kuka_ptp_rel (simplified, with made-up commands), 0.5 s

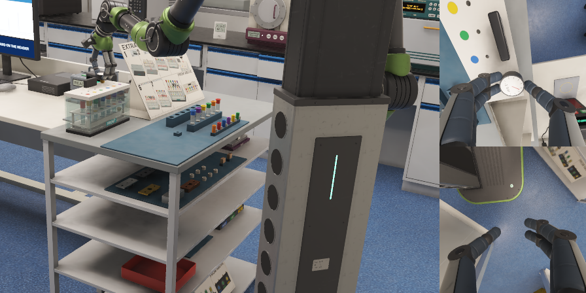R joints 1 -26 85 -1 -99 -1, 151 -223 713, 0 0 -100, 100 0 0, 39, tips 0 -29 145, 12 28 147, -12 28 147. L joints 18 35 68 -8 -64 -167, 703 440 1029, 0 0 -100, 87 50 0, 35, tips 0 27 145, 12 -26 147, -12 -26 147. Torso joints 758. Base. Camera -1176 649 1435, 89 -32 -33, -31 -95 7

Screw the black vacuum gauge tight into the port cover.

R: PTP_REL {A1 -0.06, A2 0.02, A3 0.00, A4 0.03, A5 -0.03, A6 0.06}
R: GRIP(39.6)
L: PTP_REL {A1 -3.82, A2 5.90, A3 -10.54, A4 -25.20, A5 -14.02, A6 46.63}
L: GRIP(41.7)
L: SET_thumb({thumb_x 0.0, thumb_y 2.6, thumb_z 0.3})
L: SET_index({index_x 0.0, index_y -3.0, index_z 0.2})
L: SET_middle({middle_x 0.0, middle_y -3.3, middle_z 0.2})
